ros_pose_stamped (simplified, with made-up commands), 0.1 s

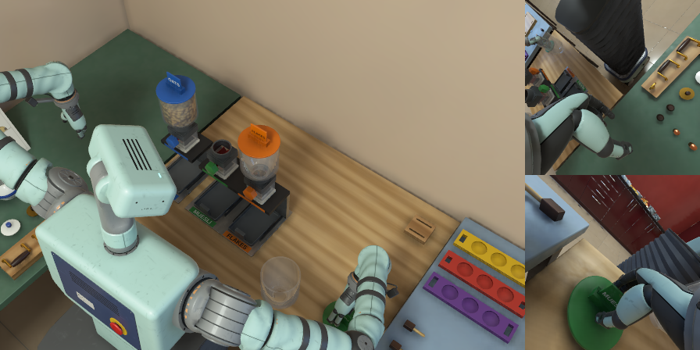R 361 -376 26, -1 0 -100, -97 26 0, 33, tips 12 16 105, 18 62 105, 3 62 105. L 291 497 288, 7 54 -84, 4 84 55, 31, tips 13 -9 104, 12 -69 105, 5 -37 62. Base. Camera -247 -555 1478, 48 35 -80, 58 -81 -1
right_pose: {position: {x: 0.3606, y: -0.3755, z: 0.0262}, orientation: {x: 0.607, y: -0.794, z: -0.001, w: 0.002}}
right_gripper: {position: 0.0332}
right_thumb: {thumb_x: 0.0125, thumb_y: 0.0162, thumb_z: 0.1049}
right_index: {index_x: 0.0176, index_y: 0.0622, index_z: 0.1052}
right_middle: {middle_x: 0.0031, middle_y: 0.0617, middle_z: 0.1053}
left_pose: {position: {x: 0.2906, y: 0.4974, z: 0.2875}, orientation: {x: 0.030, y: 0.958, z: 0.284, w: 0.027}}
left_gripper: {position: 0.0311}
left_thumb: {thumb_x: 0.0128, thumb_y: -0.0091, thumb_z: 0.1044}
left_index: {index_x: 0.0124, index_y: -0.0687, index_z: 0.1053}
left_middle: {middle_x: 0.0052, middle_y: -0.0368, middle_z: 0.0623}
base: {forward: 0.0000, left: 0.0000, turn_left: 0.000}

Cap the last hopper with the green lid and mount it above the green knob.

right_pose: {position: {x: 0.3608, y: -0.3755, z: 0.0258}, orientation: {x: 0.608, y: -0.794, z: 0.000, w: 0.002}}
right_gripper: {position: 0.0334}
right_thumb: {thumb_x: 0.0126, thumb_y: 0.0160, thumb_z: 0.1049}
right_index: {index_x: 0.0176, index_y: 0.0623, index_z: 0.1052}
left_pose: {position: {x: 0.2911, y: 0.4976, z: 0.2872}, orientation: {x: 0.030, y: 0.958, z: 0.284, w: 0.027}}
left_gripper: {position: 0.0313}
left_thumb: {thumb_x: 0.0130, thumb_y: -0.0095, thumb_z: 0.1049}
left_index: {index_x: 0.0123, index_y: -0.0685, index_z: 0.1053}
left_middle: {middle_x: 0.0052, middle_y: -0.0369, middle_z: 0.0617}
base: {forward: 0.0002, left: 0.0000, turn_left: 0.000}
